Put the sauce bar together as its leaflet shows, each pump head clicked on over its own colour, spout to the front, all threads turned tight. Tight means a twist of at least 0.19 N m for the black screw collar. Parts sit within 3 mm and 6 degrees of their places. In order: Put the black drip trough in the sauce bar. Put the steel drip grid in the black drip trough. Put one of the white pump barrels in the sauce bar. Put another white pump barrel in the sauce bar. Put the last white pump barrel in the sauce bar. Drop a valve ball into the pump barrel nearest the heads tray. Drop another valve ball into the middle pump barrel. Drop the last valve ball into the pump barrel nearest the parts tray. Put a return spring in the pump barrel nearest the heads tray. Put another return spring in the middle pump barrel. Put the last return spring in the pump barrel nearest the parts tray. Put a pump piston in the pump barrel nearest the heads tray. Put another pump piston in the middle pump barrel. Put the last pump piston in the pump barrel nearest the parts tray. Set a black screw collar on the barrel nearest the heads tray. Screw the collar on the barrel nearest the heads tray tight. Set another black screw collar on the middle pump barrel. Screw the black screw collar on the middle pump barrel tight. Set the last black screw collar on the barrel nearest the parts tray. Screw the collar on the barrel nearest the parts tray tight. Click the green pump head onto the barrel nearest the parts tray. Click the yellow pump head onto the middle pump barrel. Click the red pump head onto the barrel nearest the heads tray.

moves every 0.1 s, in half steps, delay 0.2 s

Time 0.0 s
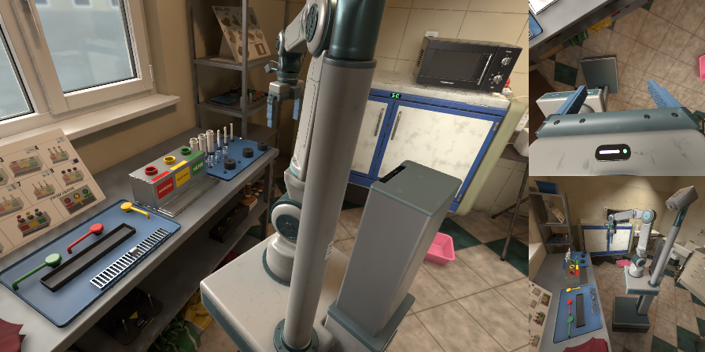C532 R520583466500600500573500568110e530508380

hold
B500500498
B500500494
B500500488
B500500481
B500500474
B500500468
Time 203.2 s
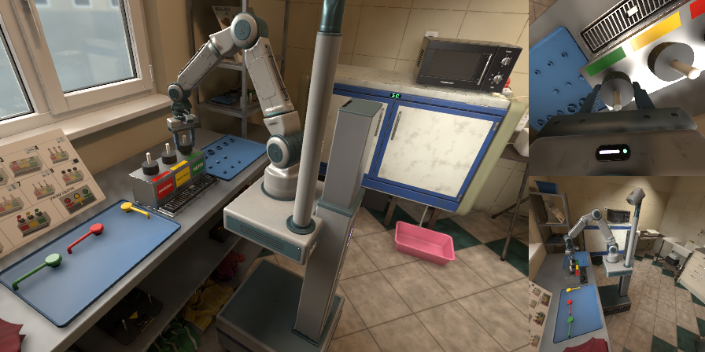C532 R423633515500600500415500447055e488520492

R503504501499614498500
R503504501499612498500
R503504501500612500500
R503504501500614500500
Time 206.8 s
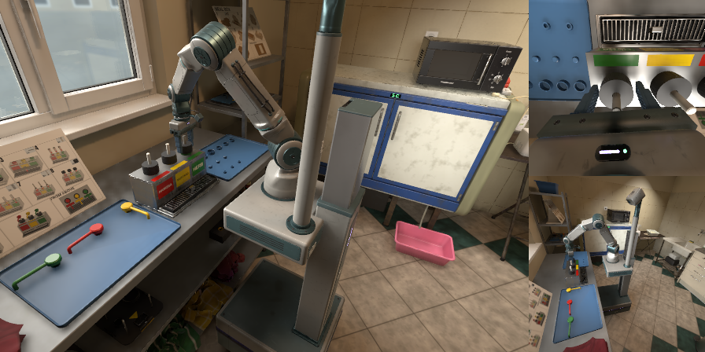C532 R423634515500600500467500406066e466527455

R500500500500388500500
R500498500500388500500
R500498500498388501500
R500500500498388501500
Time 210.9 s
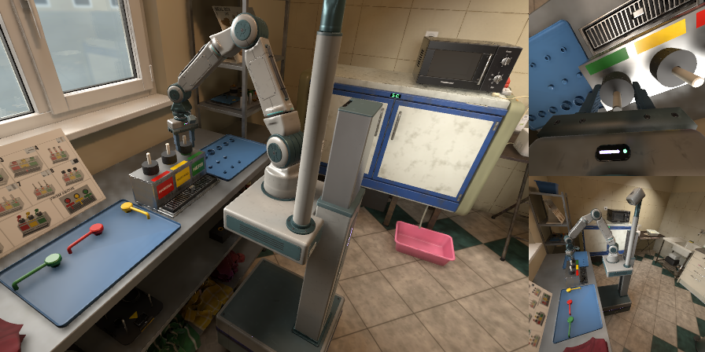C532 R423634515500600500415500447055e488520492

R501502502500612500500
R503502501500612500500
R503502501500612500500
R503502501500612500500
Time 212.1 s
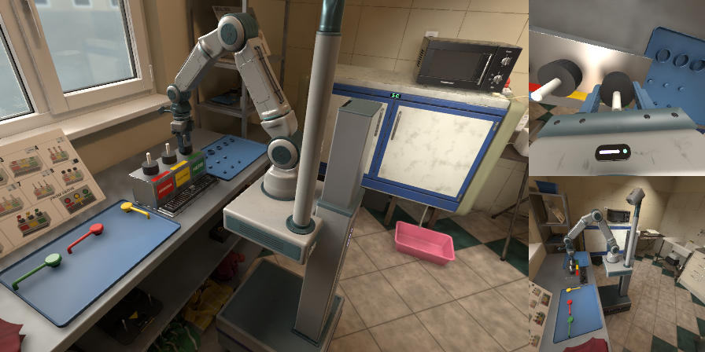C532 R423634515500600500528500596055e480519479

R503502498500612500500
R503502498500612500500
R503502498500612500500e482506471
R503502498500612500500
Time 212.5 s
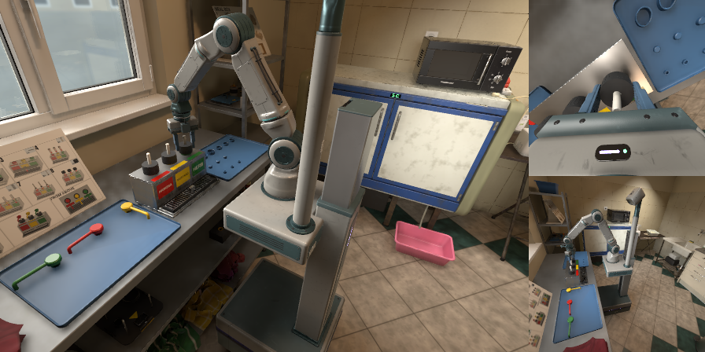C532 R423634515500600500594500533055e477520474

R503502498500612500500
R502502496500612500500
R501504497500612500500
R501504497500610500500
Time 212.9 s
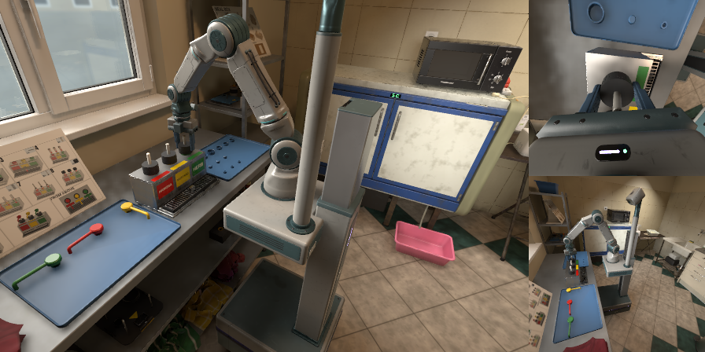C532 R423634515500600500588500452055e473522468

R501504497500610500500
R501504497500612500500
R502504499500612500500
R502504499500612500500
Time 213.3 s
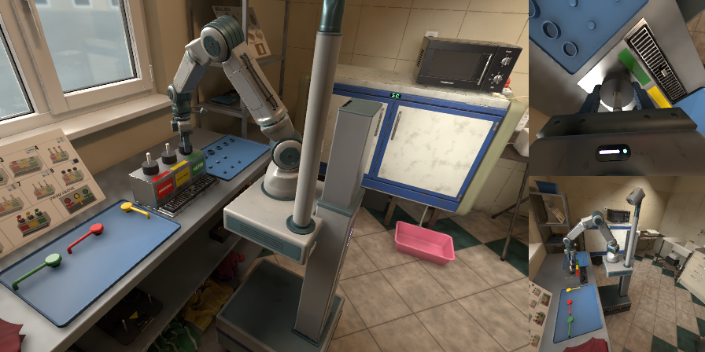C532 R423634515500600500534500406055e471523463

R500504500500588500500
R500502500500542500500
hold
hold
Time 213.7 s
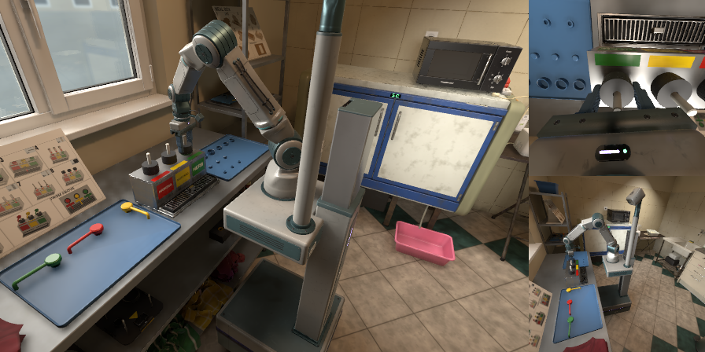C532 R423635515500600500458500409055e466526457

R500502500500500500511
hold
R500502500
hold
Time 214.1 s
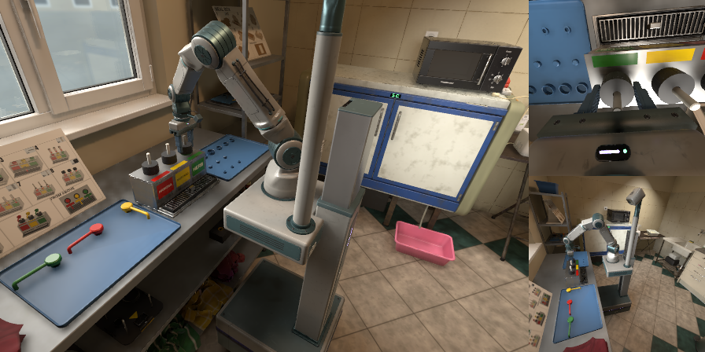C532 R423635515500600500454500411066e466526456

R500500500500492500500
R500500500500454500500
R500500500500412500500
R500498500500392500500
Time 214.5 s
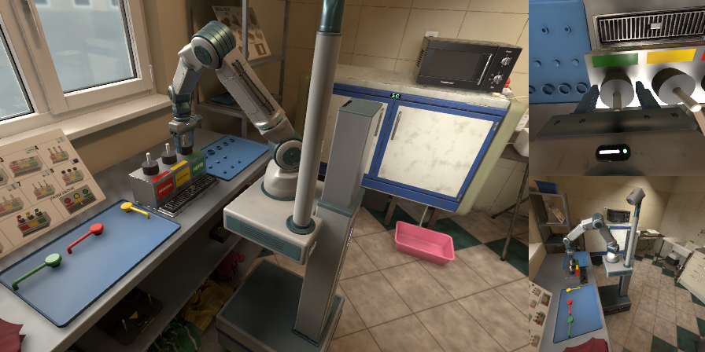C532 R423635515500600500456500410066e466526456

R500498500500388500500
R500500500500388500500
R501500502500388500500
R500500500498388501500
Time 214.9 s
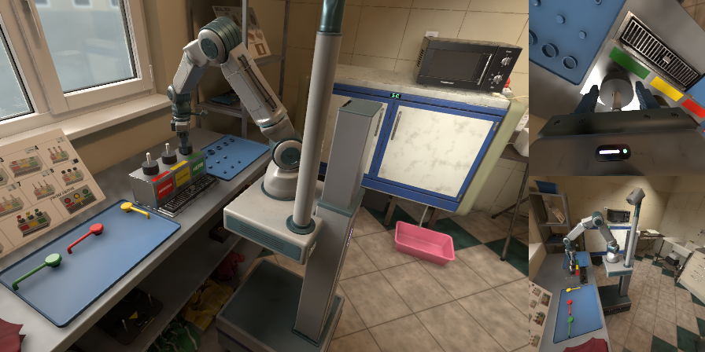C532 R423635515500600500538500407066e471523464

R500500500498390501500
R500498500500390500500
R500498500500388500500
R500500500500388500500e511496519
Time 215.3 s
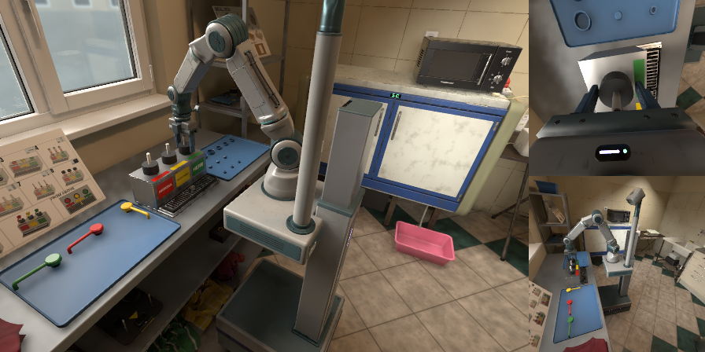C532 R423635515500600500590500456066e474521469

R500500500500388500500
R502500499500388500500
R501500502500390500500
R501500502500390500500
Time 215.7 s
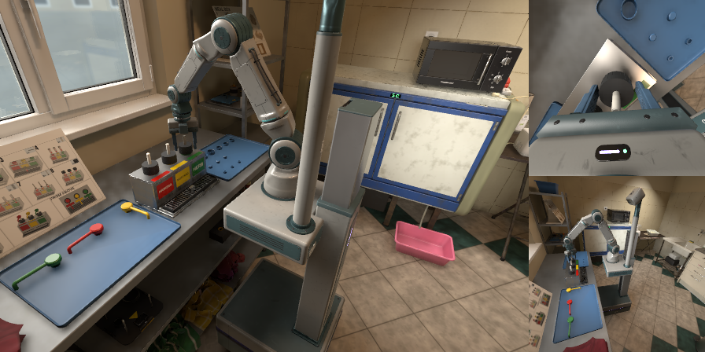C532 R423635515500600500588500547066e478520475

R500500500500388500500
R500500500500388500500
R500500500500388500500
R500500500500388500500
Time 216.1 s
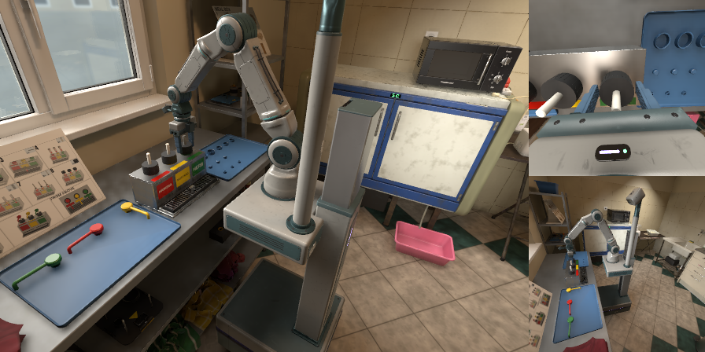C532 R423635515500600500534500594066e480520479

R500500500500388500500
R500498500500388500500
R500500500500390500500
R500500500500390500500
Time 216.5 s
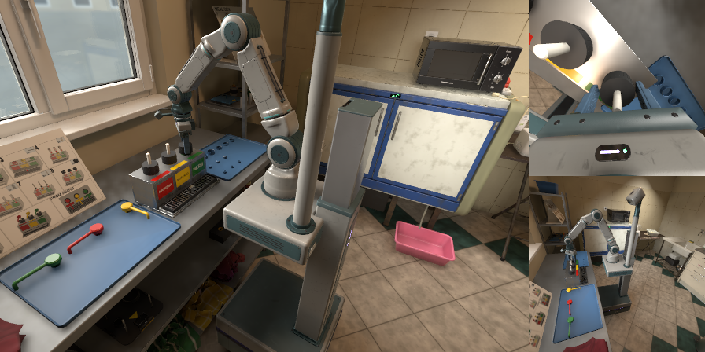C532 R423635515500600500453500588066e483519484

R500500500500388500500
R500500500500388500500
R500500500500388500500
R500500500500388500500e511502519
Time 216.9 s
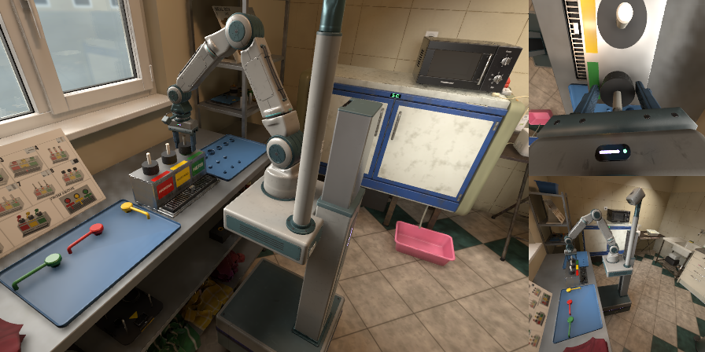C532 R423635515500600500401500514066e486520491

R501500502500388500500
R500500500500388500500
R500500500500396500500
R500500500498436501500
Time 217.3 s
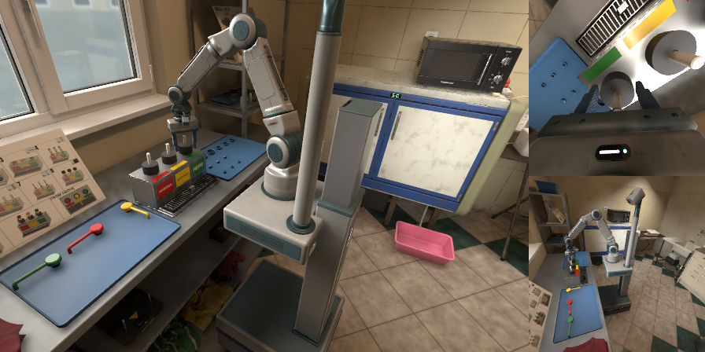C532 R423635515500600501424501435066e489521496

R500500500498478501500
hold
hold
R500498500500500500460
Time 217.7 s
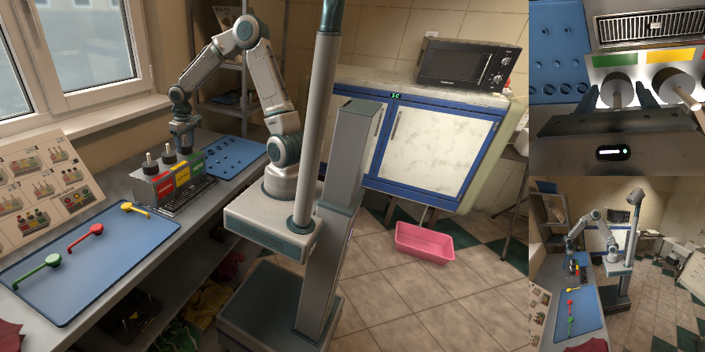C532 R423635515500600500454500411066e490521498

R500498500500500500460
R500500500500500500460
R501500502500500500490
R501500502500508500490
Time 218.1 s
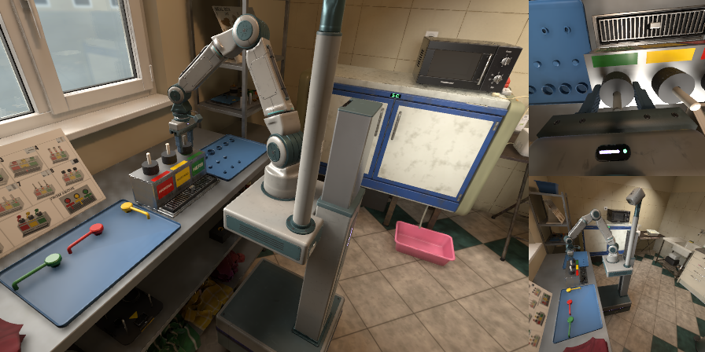C532 R423635515500600500455500411055e490521498

R501500502500548500490
R501500502500588500500
R501500502500608500500
R501500502500612500500
